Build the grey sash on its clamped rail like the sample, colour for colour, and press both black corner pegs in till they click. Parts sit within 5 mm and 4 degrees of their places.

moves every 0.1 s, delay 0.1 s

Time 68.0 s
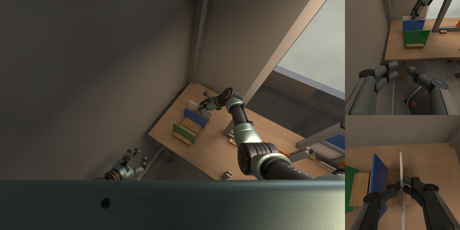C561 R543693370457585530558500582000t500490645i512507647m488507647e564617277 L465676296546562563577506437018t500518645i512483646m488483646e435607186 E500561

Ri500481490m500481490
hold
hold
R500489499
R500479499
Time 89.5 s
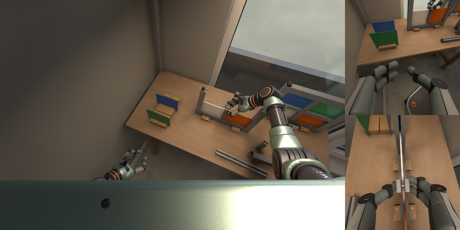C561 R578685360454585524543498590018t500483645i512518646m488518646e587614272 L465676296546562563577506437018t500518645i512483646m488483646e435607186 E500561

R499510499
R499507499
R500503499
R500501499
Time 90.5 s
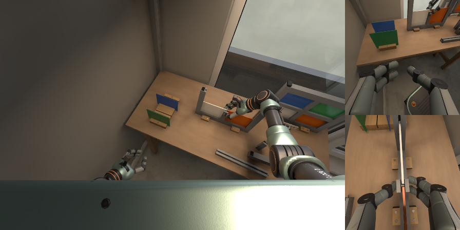C561 R578690361454585524544498590019t500482645i512518646m488518646e585614274 L465676296546562563577506437018t500518645i512483646m488483646e435607187 E500561

Rt500497500i500503500m500503500
Rt500496500i500504500m500504500
Rt500491500i500508500m500508500
Rt500493500i500506500m500506500
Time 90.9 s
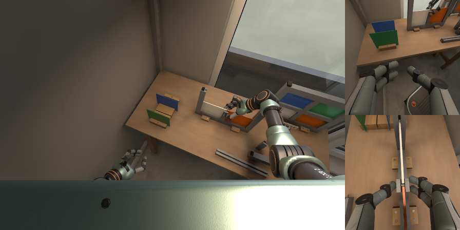C561 R578691360454585524544498590027t500478645i512522646m488522646e585614274 L465676296546562563577506437018t500518645i512483646m488483646e435607186 E500561

hold
Rt500498500
hold
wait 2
R503488498
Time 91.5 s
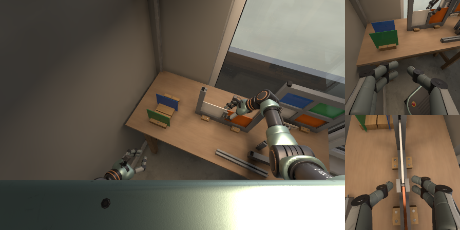C561 R578691360454585524544498590039t500472645i512527646m488527646e585614274 L465676296546562563577506437018t500518645i512483646m488483646e435607186 E500561

R507477495t500496500i500505500m500504500
R508468488497502498500t500494500i500506500m500506500
R507467480493503496500t500495500
R507471467490502494500
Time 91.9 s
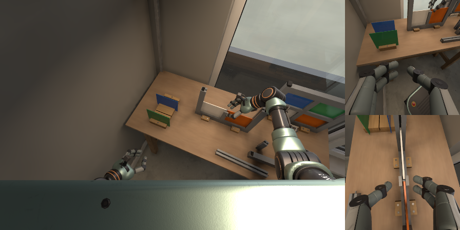C561 R580682358456587523545500589046t500468645i512531647m488531646e588615269 L465676296546562563577506437018t500518645i512483646m488483646e435607186 E500561

R508482456489500494500
R509501452490498495500
R510517452493497496500
R511527453496497498500
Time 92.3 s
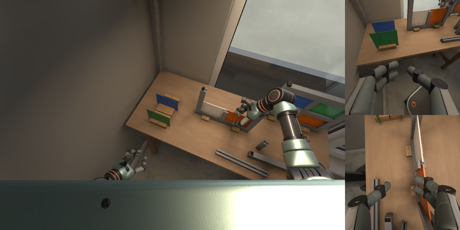C561 R584678340463592510545508589050t500466645i512533646m488533646e594617258 L465676296546562563577506437018t500518645i512483646m488483646e435607187 E500561

R512530454498497499500
R513530453501498500500
R512529451503499501500
R512524451505501501500
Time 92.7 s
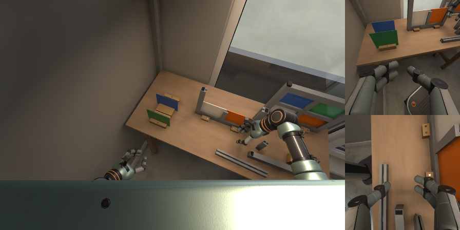C561 R589690321464593508542509590050t500466645i512533646m488533646e599617242 L465676296546562563577506437018t500518645i512483646m488483646e434607186 E500561

R511521451506502502500
R509516455507502503500
R507511461506502503500
R504506471505502503500
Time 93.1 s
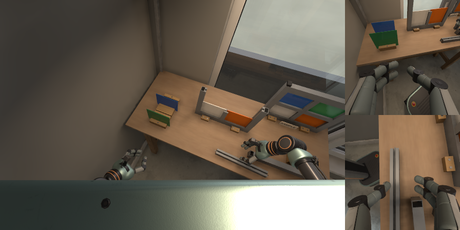C561 R593698303462591516544502590050t500466645i512533646m488533646e606611224 L465676296546562563577507437018t500518645i512483646m488483646e434607187 E500561

R502505480503502502500
R500502490
R499500497500500501500
hold
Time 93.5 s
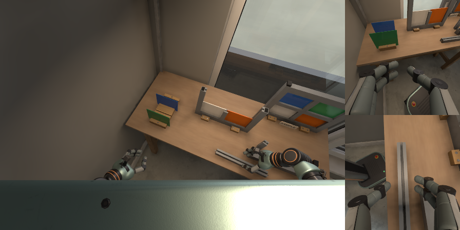C561 R593700296460589521546500589050t500466645i512533646m488533646e609606217 L465676296546562563577507437018t500518645i512483646m488483646e434607187 E500561

hold
hold
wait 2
R499500500
R499500501
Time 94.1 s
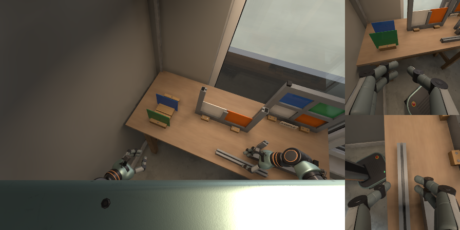C561 R593700296459589520546501589050t500466645i512533646m488533646e609606217 L465676296546562563577507437018t500518645i512483646m488483646e434607187 E500561

hold
hold
hold
R496510502
R493520503t500504500i500496500m500496500
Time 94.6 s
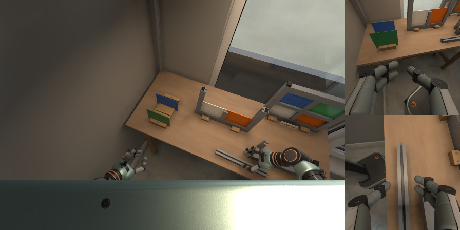C561 R593701296459589520546501589050t500466645i512533646m488533646e608607217 L465676296546562563577507437018t500518645i512483646m488483646e434607187 E500561

R490526504t500505500i500495500m500495500
R491526504501500499500
R493523503t500503500
R495516502t500510498i500492499m500492499
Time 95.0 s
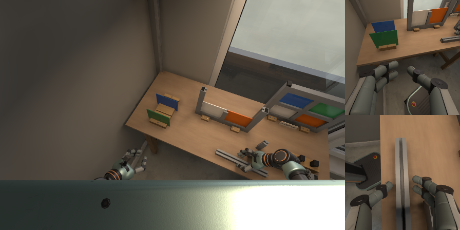C561 R590712298460589521546500589041t500471646i512528647m488529646e599615222 L465676296546562563577507437018t500518645i512483646m488483646e435607187 E500561

R497508501t500504499i500497499m500497499
Rt500499500i500501500m500500501
Rt500495501i500503501m500503501
hold
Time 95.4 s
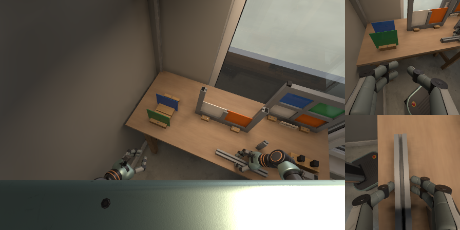C561 R589714298460589521546500589034t500474645i512526646m488525646e598616223 L465676296546562563577507437018t500518645i512483646m488483646e435607187 E500561

R500500500m500503500
hold
R500500500t500504500i500495500m500497500
Rt500505500
Rt500505500i500494500
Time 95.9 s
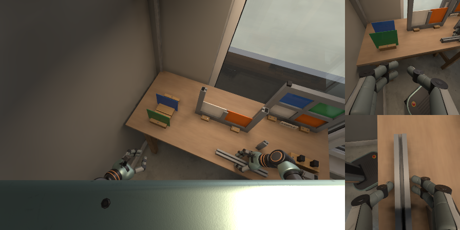C561 R589714298460589521546499589034t500474645i512524647m488525646e598616223 L465676296546562563577507437018t500518645i512483646m488483646e435607187 E500561

Rt500505500i500494500m500496500
Rt500499500i500494500m500496500
Rt500499500i500499500m500496500
Rm500496500
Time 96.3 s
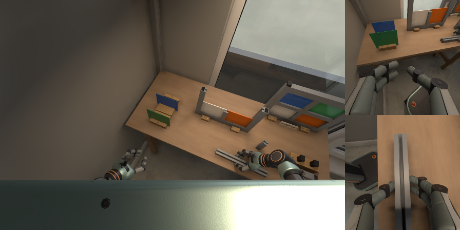C561 R589714298460589521546499589029t500476646i512521647m488522646e598616223 L465676296546562563577507437018t500518645i512483646m488483646e435607187 E500561

Rm500496500
Rm500496500
Rm500495500
Rt500507498i500494498m500496499
Rt500521492i500483494m500486495
Rt500533484i500474489m500476489
Rt500535481i500472487m500473487
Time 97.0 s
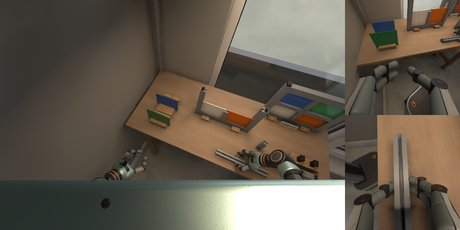C561 R589714298460589521546499589025t500477645i512519646m488519646e598616223 L465676296546562563577507437018t500518645i512483646m488483646e435607187 E500561

Rt500529486i500476490m500477490
Rt500524490i500480492m500481493
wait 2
R498490505498500500500
R495479512496499500500
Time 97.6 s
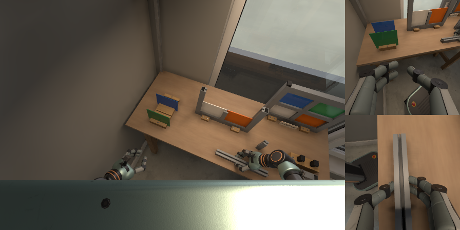C561 R589714298460589521546500589024t500478645i512519646m488519646e598616223 L465676296546562563577507437018t500518645i512483646m488483646e435607187 E500561

R490468524494499500500t500526488i500478491m500479491
R486462532492499501500t500524490i500480492m500480492
R484459537492499501500t500527488i500477491m500478491
R485457538493500501500t500531485i500474489m500475489
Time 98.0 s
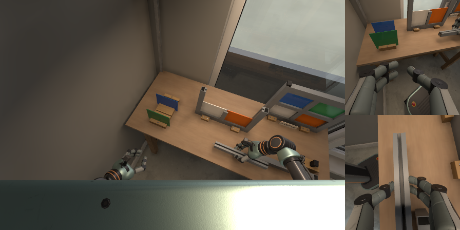C561 R585701308459590512545508589024t500478645i512519646m488519646e599616227 L465676296546562563577507437018t500518645i512483646m488483646e434607187 E500561

R486457537495500501500t500534482i500472487m500473487
R487456536496500501500
R487455535
R488453535499501500500t500533483
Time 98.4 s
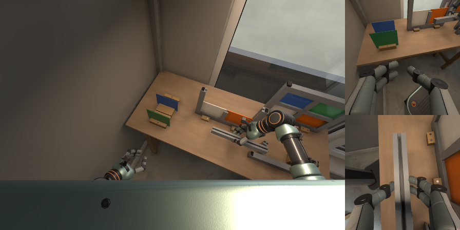C561 R580684323458590506545515588023t500478644i512519646m488519646e598617240 L465676296546562563577507437018t500518645i512483646m488483646e434607186 E500561

R490453534501501499500
R491453533502500499500
R492453533504500499500
R492455533505500499500
